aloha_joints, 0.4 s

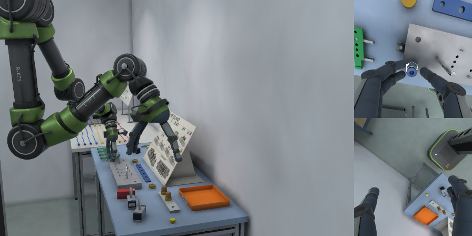R joints 19 -6 137 -17 -94 -160, 400 -360 1148, 0 0 -100, -70 71 0, 126, tips 0 -75 146, 12 74 147, -12 74 147. L joints 53 26 45 27 -100 42, 395 557 859, -1 0 -100, 13 -99 0, 26, tips 0 22 145, 12 -21 147, -12 -21 147. Torso joints 812. Base. Camera 175 -1329 1453, 28 94 -21, 96 -29 0
[0.924, 0.452, 0.779, 0.472, -1.749, 0.741, 0.20, 0.000, 0.022, 0.145, 0.012, -0.021, 0.147, -0.012, -0.021, 0.147, 0.324, -0.103, 2.383, -0.292, -1.634, -2.793, 1.00, 0.000, -0.075, 0.146, 0.012, 0.074, 0.147, -0.012, 0.074, 0.147, 0.812, 0.000, 0.000, 0.000]

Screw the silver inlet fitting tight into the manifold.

[0.926, 0.449, 0.783, 0.479, -1.747, 0.744, 0.16, 0.000, 0.018, 0.145, 0.012, -0.017, 0.147, -0.012, -0.016, 0.147, 0.325, -0.105, 2.385, -0.290, -1.631, -2.792, 1.00, 0.000, -0.075, 0.146, 0.012, 0.074, 0.147, -0.012, 0.074, 0.147, 0.812, 0.000, 0.000, 0.000]
